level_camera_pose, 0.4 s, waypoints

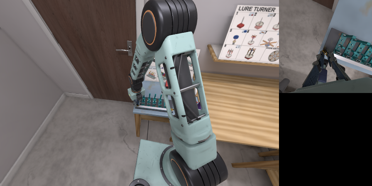R -20 691 396, 0 100 0, 87 0 49, 13. Base. Camera 741, 0 81 59, 100 0 0
R495673349500600500587500549013 B500500500

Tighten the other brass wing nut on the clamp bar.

R495673349500600500592500460000
